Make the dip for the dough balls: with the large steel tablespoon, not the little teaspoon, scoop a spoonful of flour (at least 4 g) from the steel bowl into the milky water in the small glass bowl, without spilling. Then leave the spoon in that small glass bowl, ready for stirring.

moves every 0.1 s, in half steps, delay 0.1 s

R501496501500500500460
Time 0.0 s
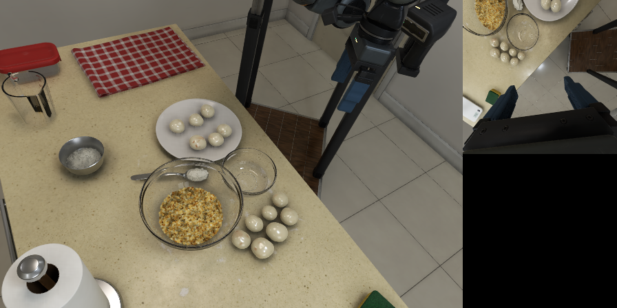C551 R572612382490599493511509599094e506568439

R500498503500498500460
R497498503500496500460
R496500501500496500500
R496500501500496500500
R496498501500496503460
R496498501500496503461
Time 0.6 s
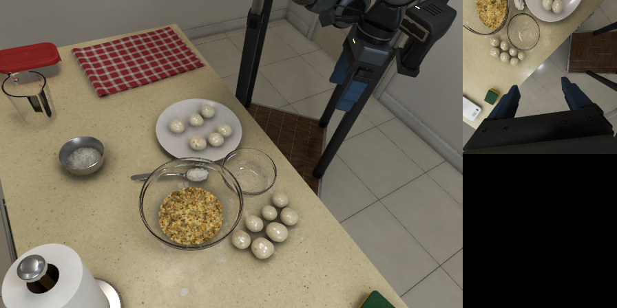C551 R571613382490599493508508599084e506569439

R493500501499492501500
R486504499500484500500
R477506499500476503500
R468510497500470506500
R460510498500466506500
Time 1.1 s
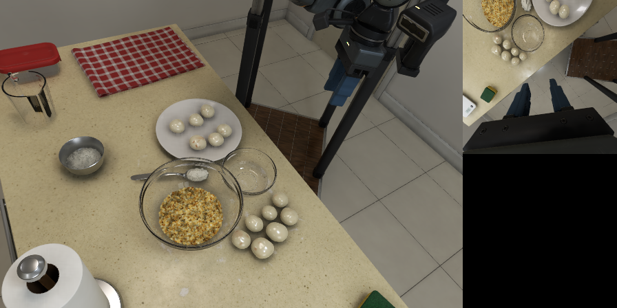C551 R567614382490599491496508600040e504572441

R459512496500464506500e485510532
R459512496500462506500e488500537
R459512496498462507500
R461512495497462505500
R461512495497462505500
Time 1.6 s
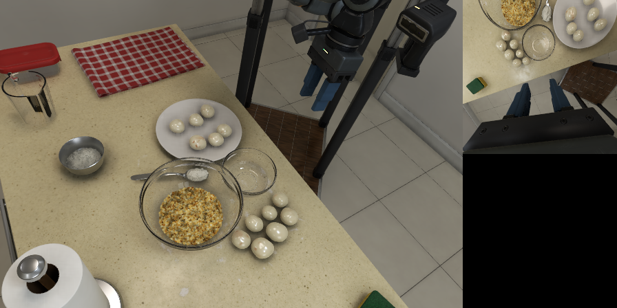C551 R556618380488598487463507593040e500577449

R461512495498462507500e487514533
R459512496498462507500e489500542
R461512495497460505500e488510540
R461512495496460504500
R459512493496462504500
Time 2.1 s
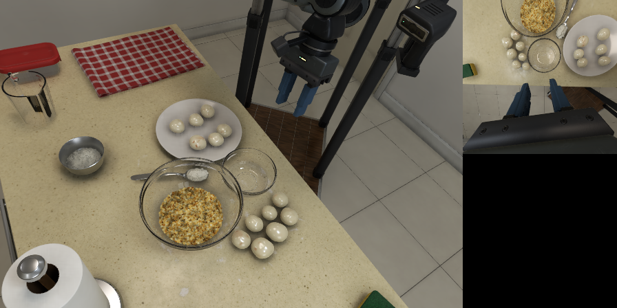C551 R545622379489598481432506573040e496582458

R461512495496462504500
R461512495496462504500
R461512495496462504500
R462510493496462504500
R463512495496462504500
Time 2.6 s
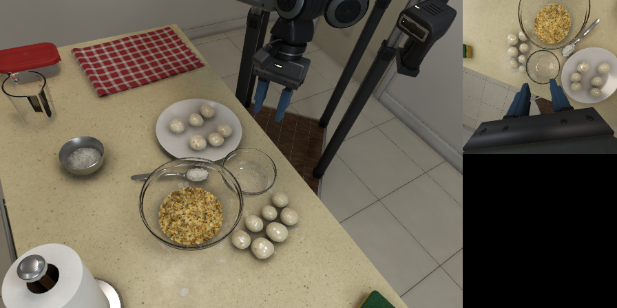C551 R535626377493597475413506548040e493592466

R462512496493462504500
R462510496493462504500
R462510496494462502500
R462512493494462502500
R462512493493462501500
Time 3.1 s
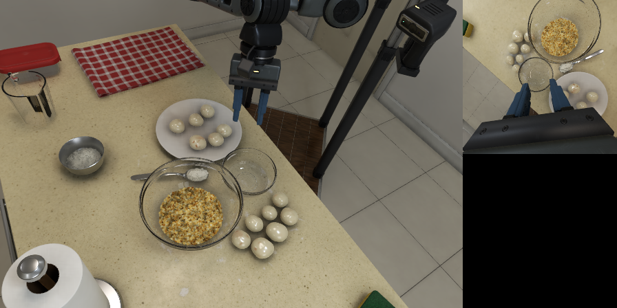C551 R525630375500595470401504514040e491602473

R463512495493462501500
R465512496496462501500
R463512498496460501500
R462512496494460500500
R462512496493462501500
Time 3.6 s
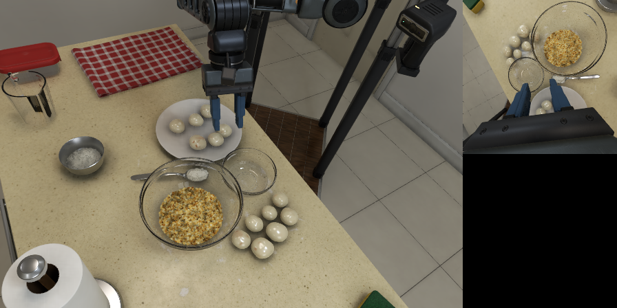C551 R514634374511594467402504479040e491610476

R465512496494462500500
R463512498494462500500
R463514498493462498500
R463516498493462498500
R465516496496462498500
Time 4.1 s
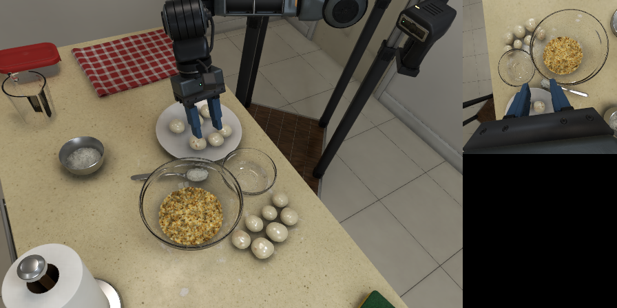C551 R503639373525592469418503443040e492617475

R465514496496462498500
R463516498496462498500
R462518499495462497500
R463518498495462497500
R463518501496462498500
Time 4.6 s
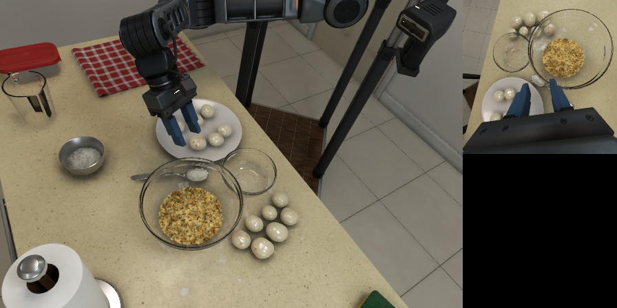C551 R493645372538589476443502418040e493619469

R465520499497462497500e504488459
R463522498497462497500e503472455
R463524498497462497500e504466451
R463524501497460497500e507458448
R463524501497462497500e511462440
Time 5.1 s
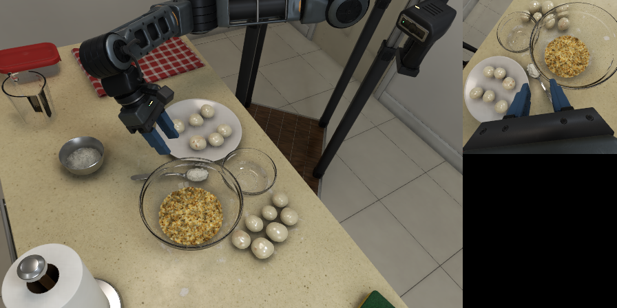C551 R482651372548587489476501403040e494615458

R463520501497464497500e517474432
R469516501499470499500
R476514500500476500500
R484508500500482500500
R491506502500488500500
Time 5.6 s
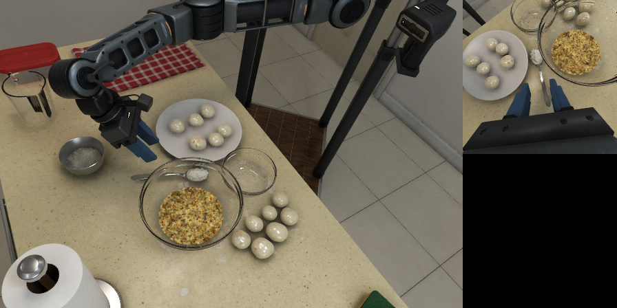C551 R473657372552585503506500400040e498609441

R497500503500494500500
hold
R501496501
hold
hold
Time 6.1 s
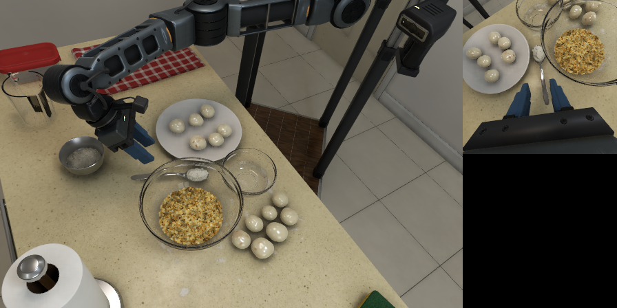C551 R472658372553585506511500401040e499609437

R504504499
R504516499
R506528498
R506538495
R510544494
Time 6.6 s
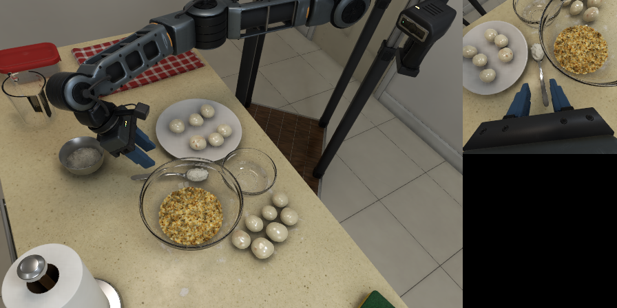C551 R472663371553585506511500401040e500611437

R514548498
R514544501
R513540502500502500500
R513530502
R508522503
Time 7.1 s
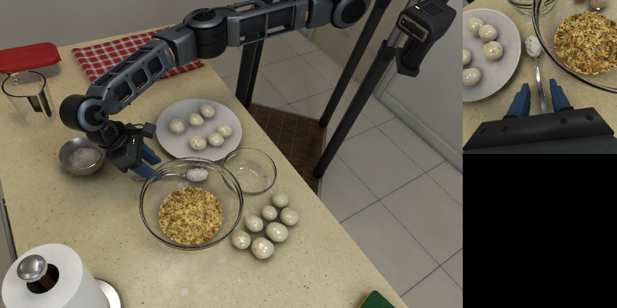C551 R475676370553585506511500401040e500618437

R504514502
R501512501
R503508500
hold
hold
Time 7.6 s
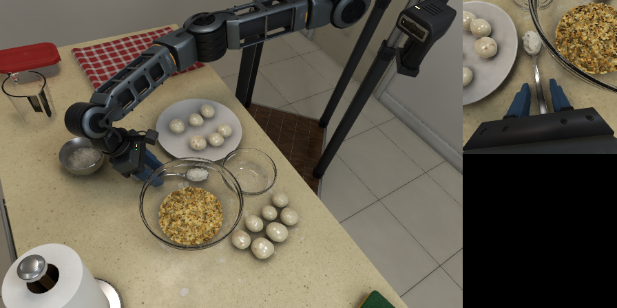C551 R476680370553585506511500401040e500621438

R501496501500500500460
hold
hold
hold
hold
R503496503
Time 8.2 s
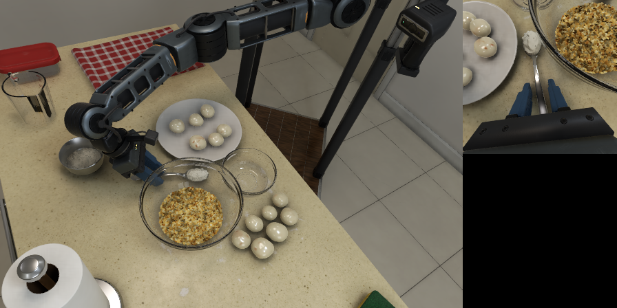C551 R476680370553585506511500401029e500621437

hold
hold
hold
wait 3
R503494503
R504492502
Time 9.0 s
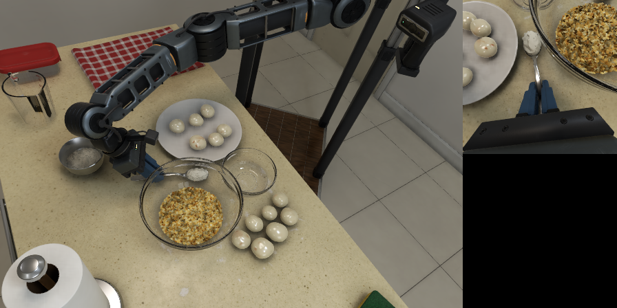C551 R476680371553585506511500401013e500621438

hold
hold
hold
R503482503
R501468504
R501458507
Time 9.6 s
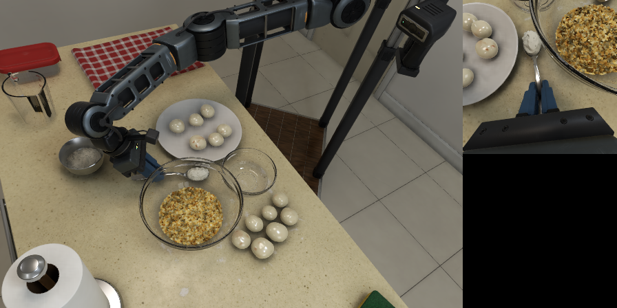C551 R476679371553585506511500401013e500620438

R502452511
R501442523
R501438531e483466544
R514438533500510500500e479462567
R533446532501520501500e476470582
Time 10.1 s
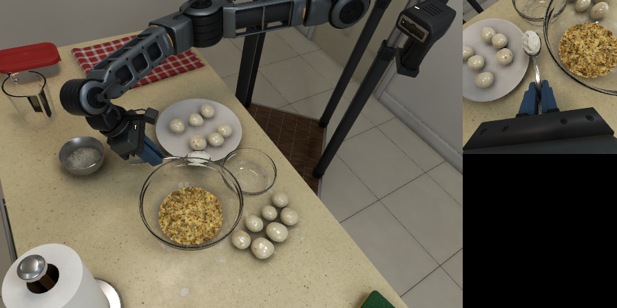C551 R476666375552585505510500401013e496614445

R551460524500528503500e480486592
R564486518500532503500
R571490514499536501500
R574490515500536500500
R577490515501536501500
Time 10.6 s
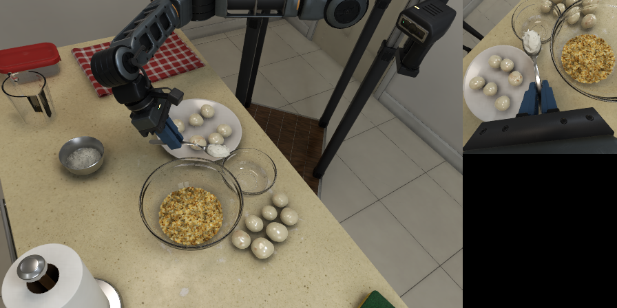C551 R489659380549587493485500401012e492611469

R579492513501536501500
R573492510501532501500
R563492508501528501500
R548494506500520500500
R532496503500512500500
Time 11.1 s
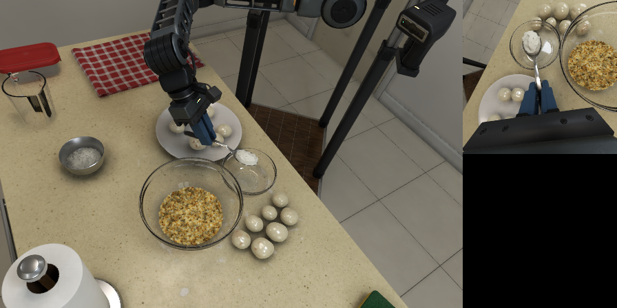C551 R506657382543588481459500409012e492610484

R517496504500506500500
hold
hold
hold
R503496500
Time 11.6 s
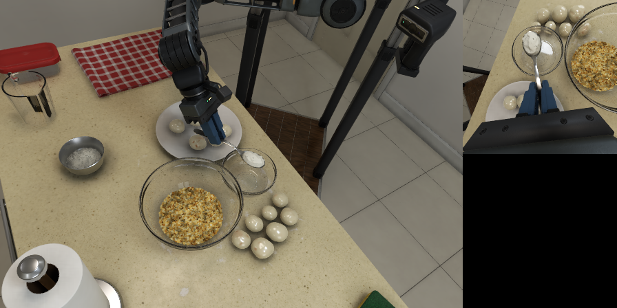C551 R511657383541588477451500413012e492610486

hold
hold
R501494501501500504500
R501492501504502507500
R503488500506502513500
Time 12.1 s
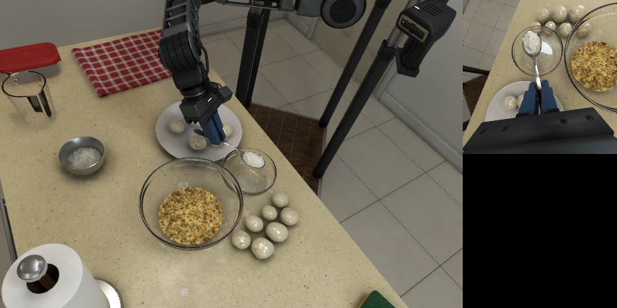C551 R511657383540589478451500413013e492609486

R504484499509500519500
R507478499513500526500
R509476498517500531500
R510476496518500532500
R513476494518500532500
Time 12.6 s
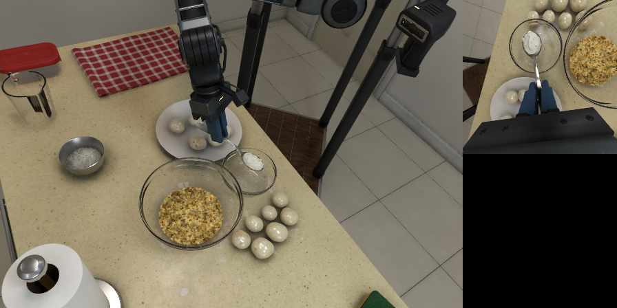C551 R512653382522597487451499413012e492596479

R514478495518502532500
R517478493518502532500
R517478493518500532500
R520480490519500534500
R522480491518500535500
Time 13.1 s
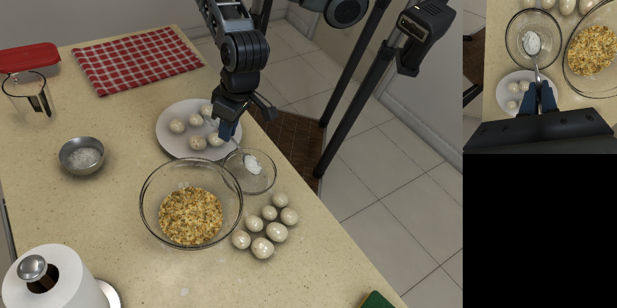C551 R515648380496600502450499413012e496579464

R523480490516500534500
R523482490517500531500
R522486491518500529500
R519488491514500525500
R516490494510500520500
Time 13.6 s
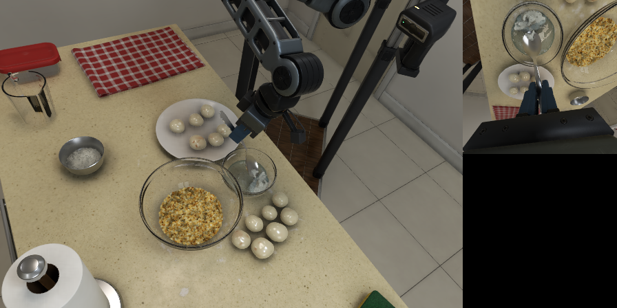C551 R521644377464591520450499413012e505567444

R513492497506500513500
R509494498504500507500
hold
R500496503
R497492505497500497500
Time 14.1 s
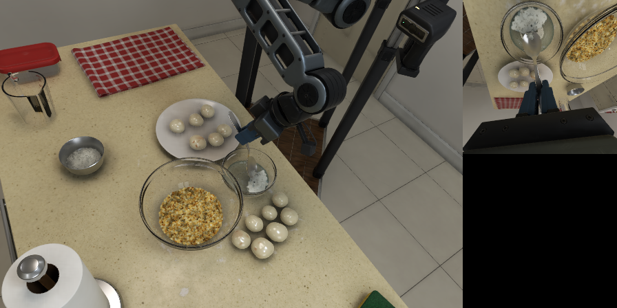C551 R523643375454585525450499413012e509565436

R495486507495500491500
R492480509491500484500
R485474513489500478500e472506559
R476466516486502475500e460528573
R466462519486506475500e458540577
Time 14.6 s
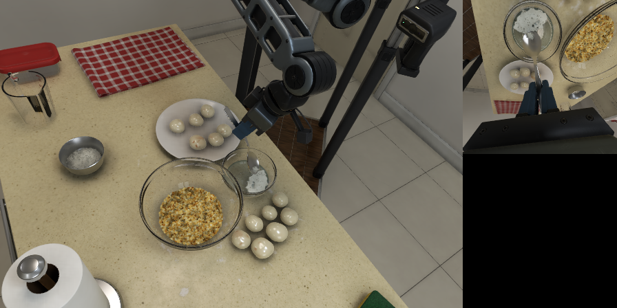C551 R522640376461590521450499413012e506565445

R452458524487514479500
R439456527490522485500
R427456529495528491500
R420462530497532497500
R417470530500536500500e494504532
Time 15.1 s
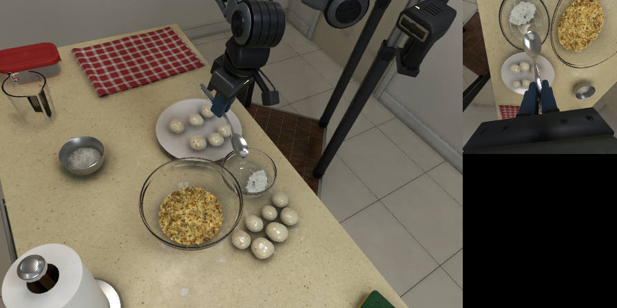C551 R507629383482597513438499422012e499569463

R419480532500536500500e491514526
R420488530500536500500e493514522
R420492528499536501500
R422496526499536501500
R423498525500534500500
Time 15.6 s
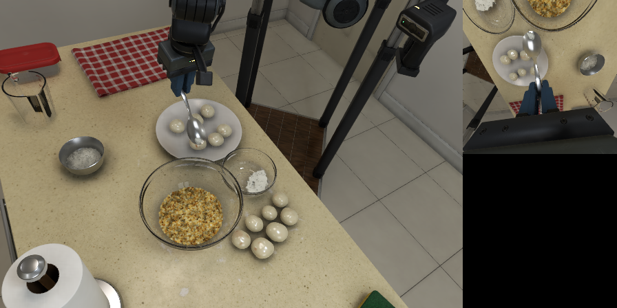C551 R485625391488598518415499447012e498571470

R425496524500534500500
R425496521499536501500
R427496520499536501500
R428500518499534501500
R428506515499534501500
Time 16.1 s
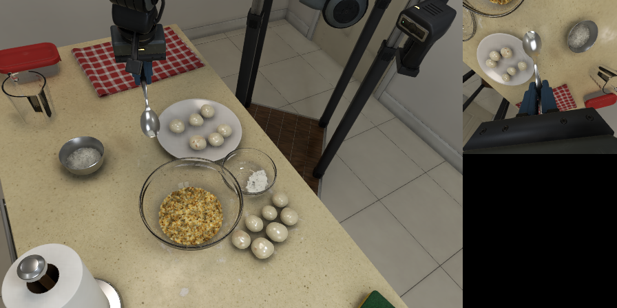C551 R464626397495598520403500477012e497574470

R430516514499534501500
R436526512500532500500
R443534508500528500500
R449542505500526503500
R453548504500524503500
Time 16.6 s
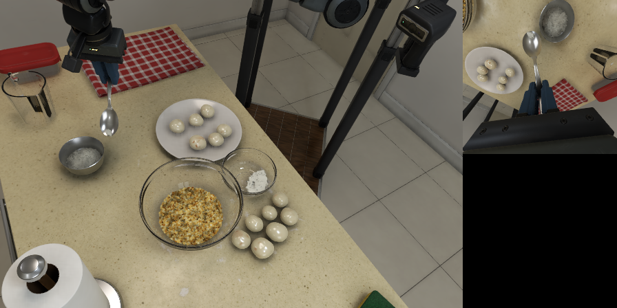C551 R446632401502598521400500507012e496580463

R459546505499520501500
R466538504499516501500
R476526503499512501500
R487514501499506501500
hold
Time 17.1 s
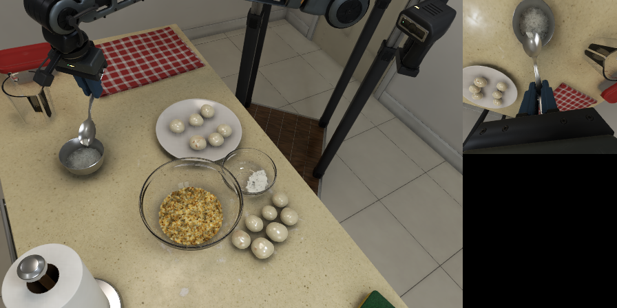C551 R436643402505598520403500524012e495588456

hold
hold
hold
R500506500504502499500
R500516500509502498500
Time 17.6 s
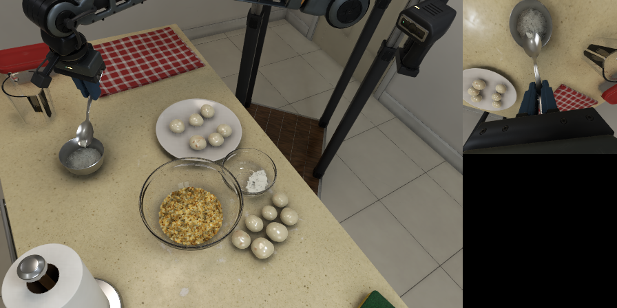C551 R435644402504598519403499525012e495589456

R500526497511500498500
R500528500513500499500
R500528500510500499500
R500526500
R501520499499500501500
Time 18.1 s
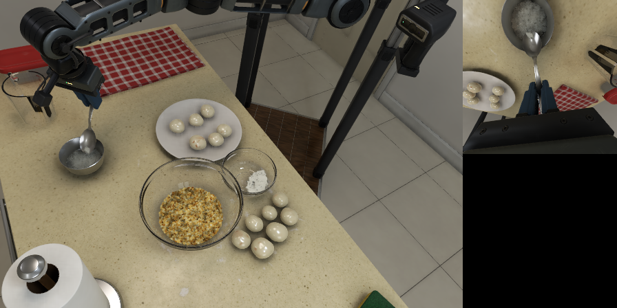C551 R434651401506596528403499526012e497594446

R503518497496500501500
R501516499491500502500
R501516499487500503500
R501514501483500505500
R501516501480500504500
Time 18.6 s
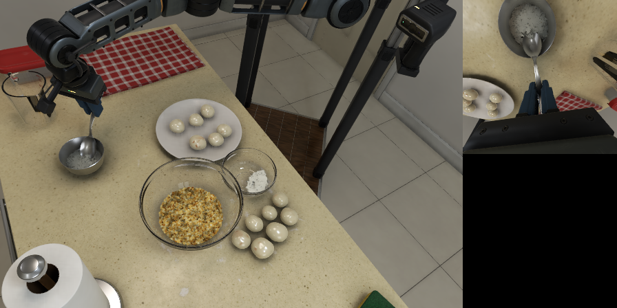C551 R434657401505597523403499526012e495597451

R503516503477500504500
R504516502476500506500
R503516500476502506500
R503516497476500506500
R502514496478500506500
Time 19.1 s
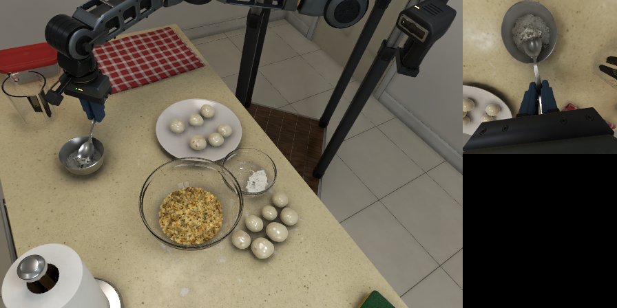C551 R434663400500600503404499526012e492599468

R500508494480500504500
R500506494481500503500
R500504497483500505500
R500502497481500506500
R501502499480500504500
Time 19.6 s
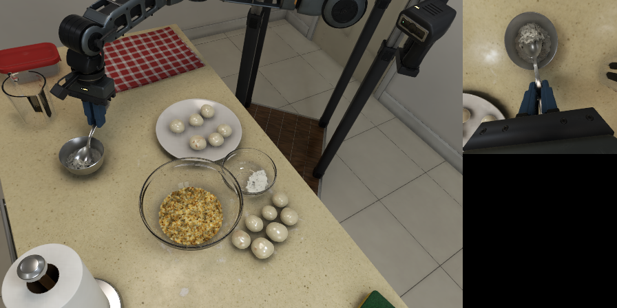C551 R434667399495599486404499526012e491603479

R503504500477500504500
R503504503476500506500
R501502504476500506500
R504502504476500506500
R504496507477500507500
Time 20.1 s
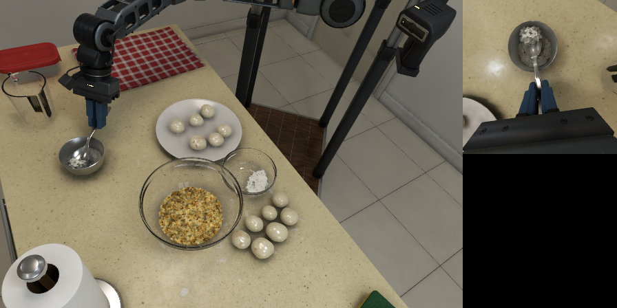C551 R433669399491594466404500526012e492609491

R504490510480500504500
R504484510484500503500
R506480510489500502500
R509466513491500502500
R513454515
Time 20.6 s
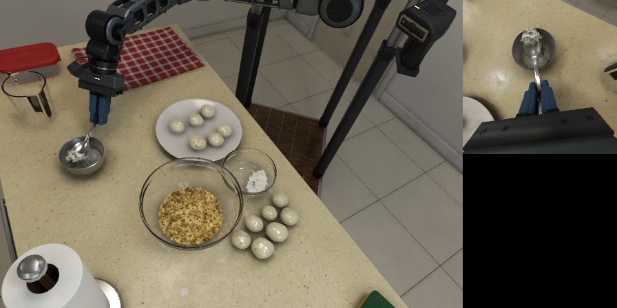C551 R434667401487586452404500526012e495614502

R529450512499498501500
R549450504500496500500
R568446501501494499500
R581444498501494499500
R592452496501492499500
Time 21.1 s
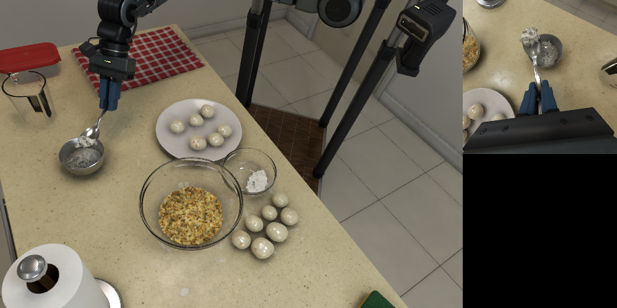C551 R443655402487585450403500524012e497608509

R598462496501492499500
R599474498501492499500
R601484496501492499500
R602492495501492499500
R604494497501492499500
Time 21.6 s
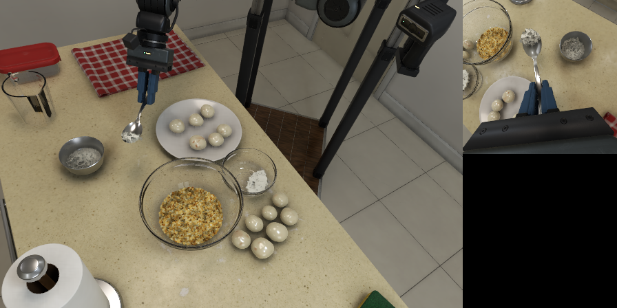C551 R468647401491586450402500518012e499600516

R604496497501490499500
R602496495501490499500e500498500
R602496495501492499500e499492496
R602498495500492500500e498488489
R602504495501492499500e495488486
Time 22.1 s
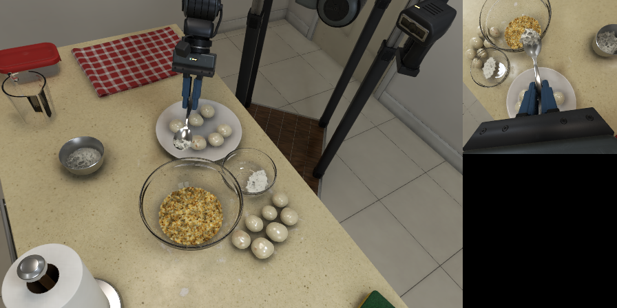C551 R492646399494587451401500511012e500597517

R601510496501492499500e493494477
R597520498501492499500e490506474
R591528497500492500500
R580532496500494500500
R565530498501494499500
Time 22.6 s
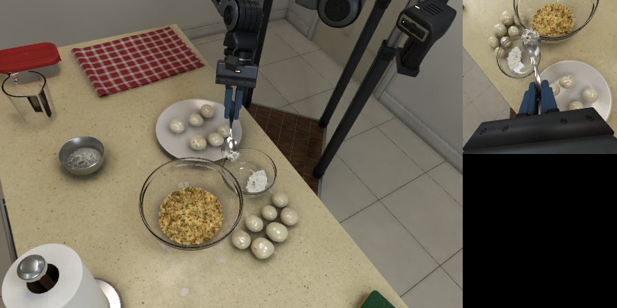C551 R520651396498588452400500504012e498597511

R547522499
R530512500500498500500
R514504501
hold
hold
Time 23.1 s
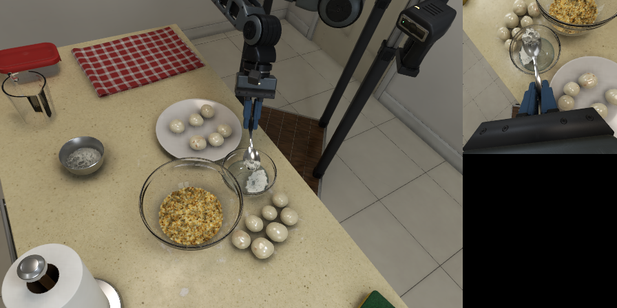C551 R531657395500588452400500501012e496600506

R501496501
hold
R501496501501500499500
R501494501504500496500
R503492500509500492500
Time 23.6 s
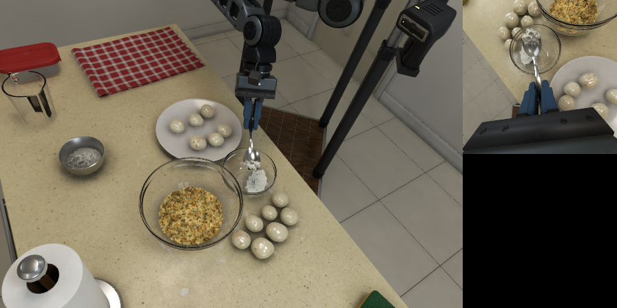C551 R531657395500588453400501501013e496600506

R501488499513502488500
R500486497518504481500
R500484497523504477500
R502482496524504476500
R500482494526506475500
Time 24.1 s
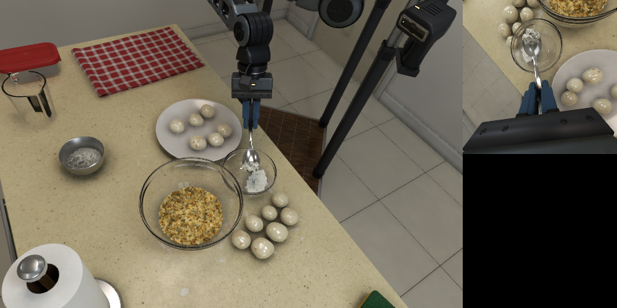C551 R531655395512593465401514504012e495596500

R499482493526508475500
R501482492526510475500
R502482490526512475500
R502484490524512473500
R499486490524514473500
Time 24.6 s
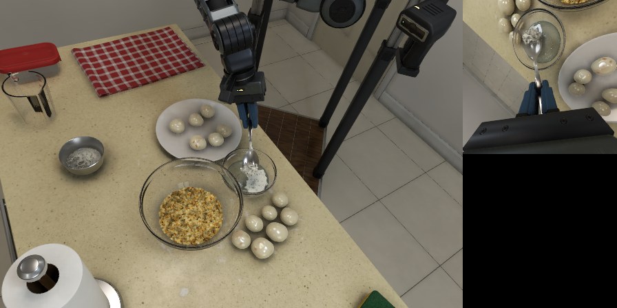C551 R531651392533593486408535518012e493594489

R499486490523516474500
R502486490521518476500
R501488492521518476500
R501488492520520474500
R502488490520522474500
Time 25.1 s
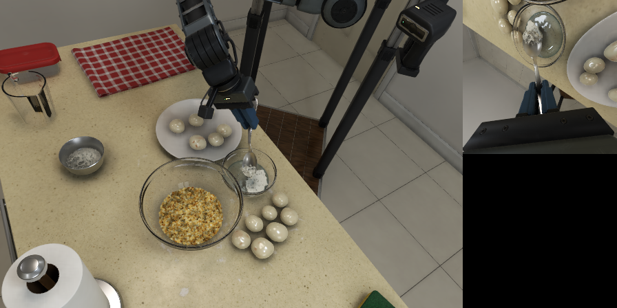C551 R531648390551586497421549537012e492597480

R502488490519522476500
R502490490519522476500
R501490492517524477500
R501490492518524478500
R501490492517524480500
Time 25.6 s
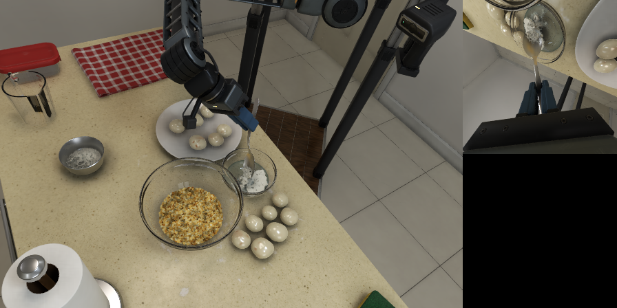C551 R531646387571570498446556562012e491601477

R502492490515524481500
R502492493514520485500
R502494496511516488500
R501494499506510492500
R501496499503506497500
